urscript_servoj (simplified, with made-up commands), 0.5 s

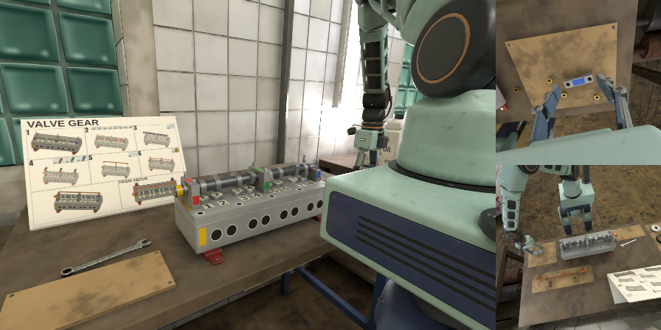R joints 29 52 -25 95 32 40 -77, 386 -387 880, 0 0 -100, 12 -99 0, 84. Torso joints 439. Base. Camera -89 393 1159, 81 -52 -27, -53 -85 2
servoj([0.5064, 0.9113, -0.4430, 1.6617, 0.5528, 0.6990, -1.3494])
rq_move(100)
set_torso([0.439])
set_base([0.000, 0.000, 0.0000])

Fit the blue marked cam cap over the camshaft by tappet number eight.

servoj([0.5287, 0.9525, -0.4157, 1.6497, 0.5677, 0.6628, -1.3638])
